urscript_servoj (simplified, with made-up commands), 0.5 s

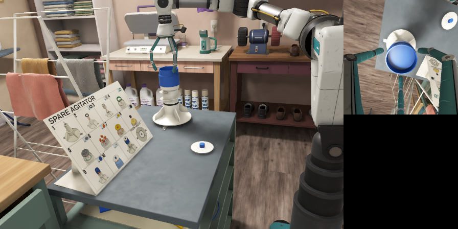R joints 117 47 -109 64 -76 94 121, 652 -336 271, 0 0 -100, 27 96 0, 107, tips 0 -60 199, 52 30 200, -52 30 199. Torso joints 287. Base. Camera 214 843 586, 32 -86 -41, -95 -32 -7
servoj([2.0460, 0.8141, -1.9033, 1.1246, -1.3197, 1.6403, 2.1168])
rq_move(98)
set_thumb([0.000, -0.060, 0.199])
set_index([0.052, 0.030, 0.200])
set_middle([-0.052, 0.030, 0.199])
set_torso([0.287])
set_base([0.000, 0.000, 0.0000])

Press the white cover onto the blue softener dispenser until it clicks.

servoj([2.0725, 0.8019, -1.8931, 1.0981, -1.3145, 1.6808, 2.1054])
set_base([0.000, 0.000, 0.0001])
